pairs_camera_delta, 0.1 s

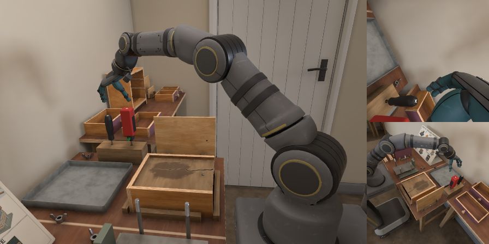R -237 -81 797, 9 73 68, -99 -1 14, 77, tips 13 -6 105, 18 84 105, 3 85 105. Base. Camera 479, -4 -93 -36

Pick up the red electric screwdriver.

position x=+0 y=-1 z=+0 rotation rx=+0.1 ry=+0.0 rz=+0.1 grip=-1 thumb thumb_x=+0 thumb_y=+0 thumb_z=+0 index index_x=+0 index_y=+0 index_z=+0 middle middle_x=+0 middle_y=-1 middle_z=+0 | base forward=+0 left=+0 turn_left=+0.0
